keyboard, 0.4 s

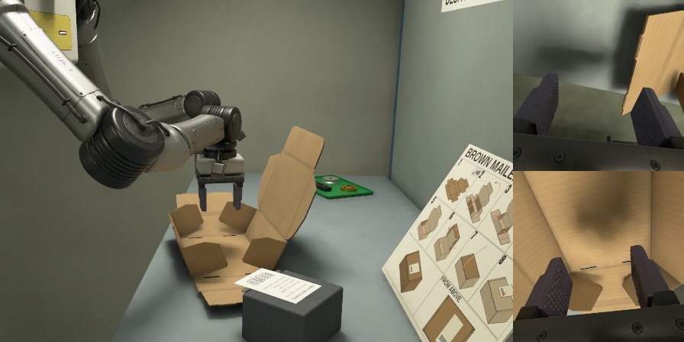R -71 325 1118, 1 100 0, -98 1 -21, 62. L -133 314 1373, 2 100 -9, 13 -9 -99, 76. Base. Camera 1253, 0 22 98, 100 -2 0

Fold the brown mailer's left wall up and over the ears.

R> d22 r2 s84 q1 z22 L> d8 r4 s29 i1 e16 l1 z18
